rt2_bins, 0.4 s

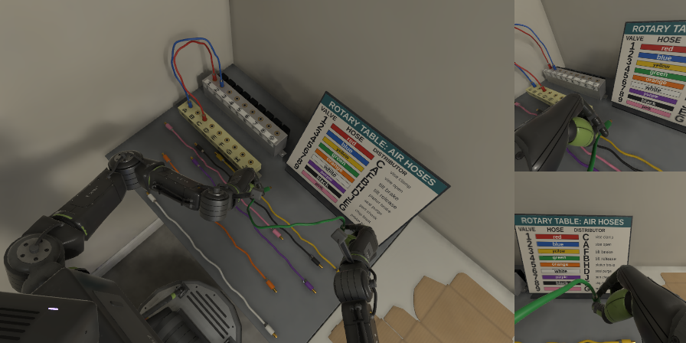R 601 -187 187, 18 54 -82, 95 -32 0, 2, tips 14 35 124, 16 59 126, 6 46 62, -10 43 56, -22 43 50. L 541 59 144, 35 -39 -85, -73 -69 1, 0, tips 8 -55 117, 20 -33 116, 7 -46 63, -10 -43 56, -22 -42 51. Base. Camera 276 -167 1034, 30 28 -91, 70 -71 1

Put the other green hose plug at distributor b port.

0 128 129 129 128 127 127 255 128 128 128 128 128 128 128 128 128 128 128 128 128 128 128 128 128 129 128 128 129 255 128 128 128 128 128 128 128 128 128 128 128 128 128 128 128 128 128 128
